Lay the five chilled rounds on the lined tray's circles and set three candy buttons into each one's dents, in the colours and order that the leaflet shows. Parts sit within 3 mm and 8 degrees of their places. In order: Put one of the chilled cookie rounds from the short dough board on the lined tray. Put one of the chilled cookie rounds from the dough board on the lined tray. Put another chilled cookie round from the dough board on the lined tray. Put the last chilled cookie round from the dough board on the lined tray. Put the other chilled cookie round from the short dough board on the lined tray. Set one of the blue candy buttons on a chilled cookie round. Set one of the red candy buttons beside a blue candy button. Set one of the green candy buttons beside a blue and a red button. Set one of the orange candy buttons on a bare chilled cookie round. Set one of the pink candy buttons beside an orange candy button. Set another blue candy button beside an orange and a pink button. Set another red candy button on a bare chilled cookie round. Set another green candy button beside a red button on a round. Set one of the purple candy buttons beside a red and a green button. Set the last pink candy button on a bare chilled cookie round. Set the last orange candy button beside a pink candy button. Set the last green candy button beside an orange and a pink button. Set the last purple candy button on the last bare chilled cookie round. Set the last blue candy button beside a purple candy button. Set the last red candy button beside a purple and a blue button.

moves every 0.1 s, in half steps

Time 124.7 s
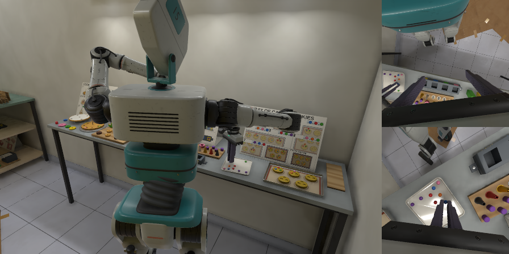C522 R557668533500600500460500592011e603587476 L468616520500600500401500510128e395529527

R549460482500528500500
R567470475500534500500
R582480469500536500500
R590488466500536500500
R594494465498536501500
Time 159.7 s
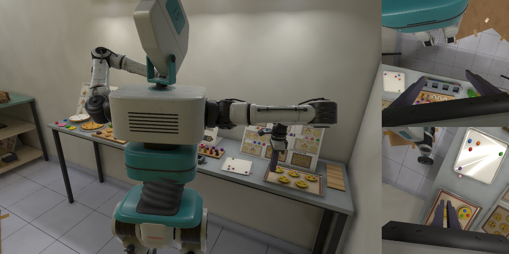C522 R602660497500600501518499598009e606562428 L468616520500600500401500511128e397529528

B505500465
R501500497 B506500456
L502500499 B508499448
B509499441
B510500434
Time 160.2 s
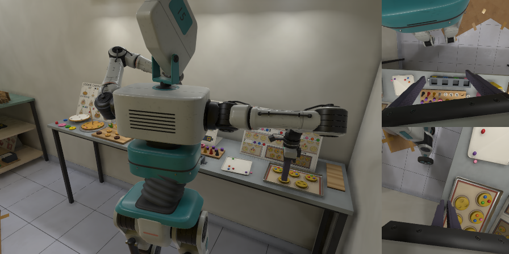C522 R610660475500600501536499593009e601562407 L484616523500600500404500529128e414529544

B510500429
R499500498 B511499425
B512499422
B512499421
B512499421
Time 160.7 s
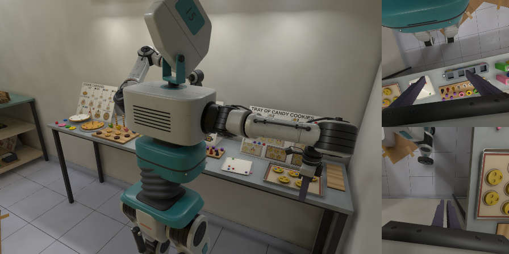C522 R615660440500600501561499579009e586562378 L507616522500600500417500555128e446529561

B511499422
B511499425
B510499429
B510500435
B509500441
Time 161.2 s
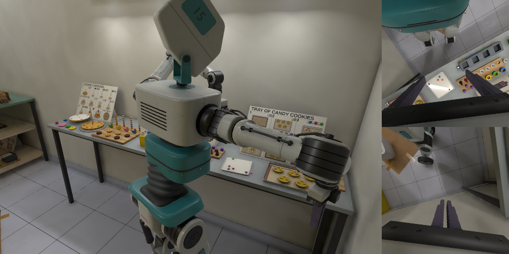C522 R609660406500600501580499559009e565562354 L528616514500600500435500576128e481529569

B508500448
R501500502 B506499456
B505500466
B504500476
R501498502 L499500503 B502500486
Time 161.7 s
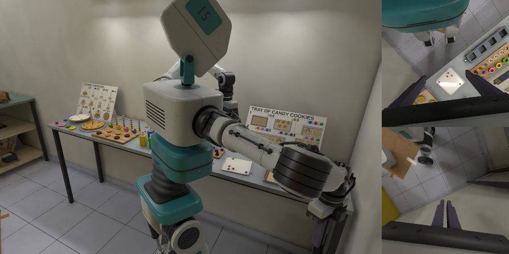C522 R603660389500600501588499547009e551562344 L539616508500600500447500585128e500529570

hold
hold
hold
hold
hold
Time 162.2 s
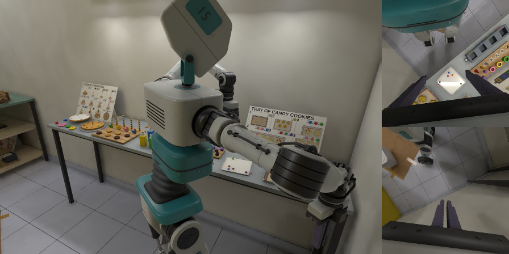C522 R602660388500600501589499546009e550562343 L539616508500600500448500586128e501529570

L504504500500488500460
L509510501500476500460
L515518501500468500460
L519524499500464500500
L524528502500462500460
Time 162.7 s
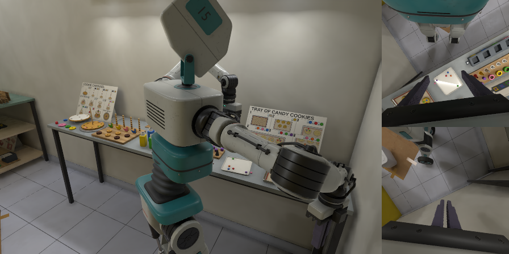C522 R602660388500600501589499546009e550562343 L542619508500600500433500574102e503530568

L526530501500462500460
L527532503500462500460e518502485
L529532502499462498460
L529530502499462498474
L526532501500462500500
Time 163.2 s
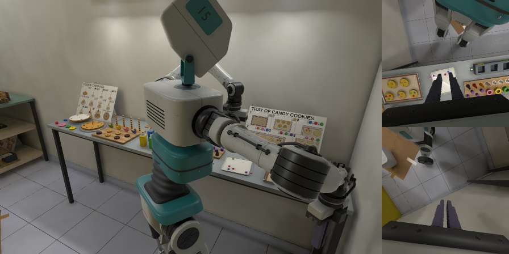C522 R602660388500600501589499546009e550562343 L550628509500600500409500542022e509531564

L526532501500462500500
L528532500499462498500
L529532502499462498500
L527532503502462499500e520506480
L527530503502462499500e521506477
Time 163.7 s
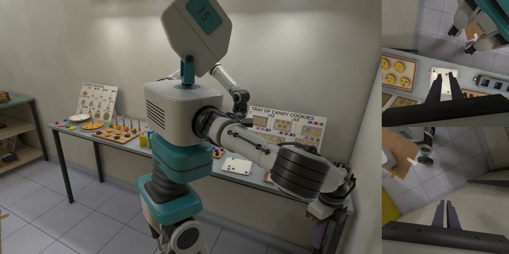C522 R602660388500600501589499546009e550562343 L557636509500600500401500510022e515535560

L526530501500462500500e519510482
L528532500499462498500
L529532502499462498500
L529530502499462498500
L526532501500460500500
